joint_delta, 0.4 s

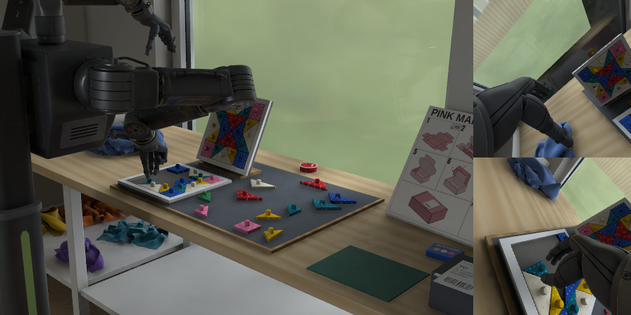R joints 86 14 -116 127 31 -74 100, 352 52 55, 0 0 -100, 87 49 0, 23, tips 12 21 104, 20 57 105, 6 57 105, -8 33 54, -18 33 49. L joints 139 50 -120 108 91 -68 56, 529 210 364, 0 0 -100, -100 0 0, 81, tips 13 10 103, 18 -89 104, 3 -90 105, -11 -90 102, -24 -88 86. Torso joints 670. Base. Camera -681 -1322 624, 68 68 -29, 71 -71 0

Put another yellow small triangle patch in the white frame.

R560668470569502543482501t500499500i500500500m500500500r500501501l501499501 L500500500501500500501500 B500500500
